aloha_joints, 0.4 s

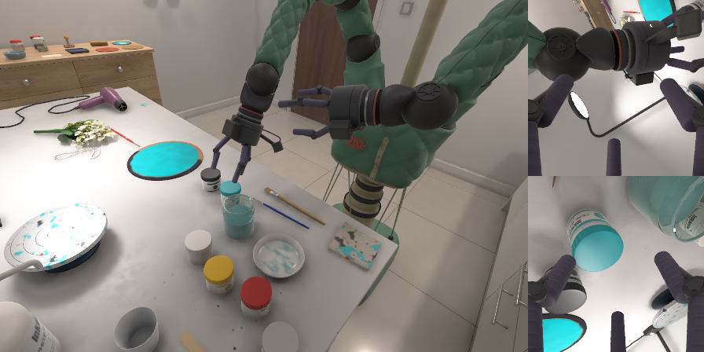R joints -2 27 45 62 -48 26 64, 690 -152 106, 44 0 -90, 39 90 19, 78. L joints 1 18 46 69 70 58 -38, 607 -33 294, 20 -94 -26, -6 26 -96, 84. Torso joints 199. Camera 1029 281 497, -60 -55 -59, -70 71 5
[0.020, 0.322, 0.802, 1.196, 1.225, 1.016, -0.668, 0.83, -0.038, 0.479, 0.791, 1.081, -0.844, 0.454, 1.110, 0.77, 0.199]

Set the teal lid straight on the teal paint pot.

[0.020, 0.322, 0.802, 1.196, 1.225, 1.017, -0.668, 0.83, -0.047, 0.616, 0.531, 1.207, -0.770, 0.529, 0.091, 0.77, 0.199]
